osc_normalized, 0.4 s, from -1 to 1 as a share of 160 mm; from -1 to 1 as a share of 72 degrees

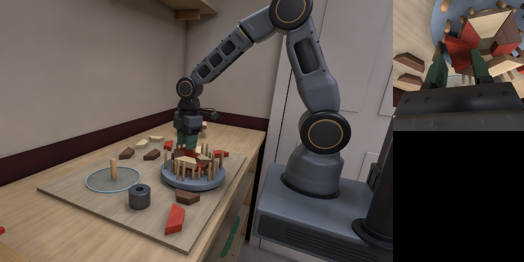R 453 15 114, 0 1 -100, -86 51 0, 43. Base. Camera 149 664 373, 37 -88 -29, -91 -40 7

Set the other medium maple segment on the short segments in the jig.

[0.438, -0.367, 0.085, -0.032, -0.045, -0.157, 0.09, 0.000, 0.000, 0.000]
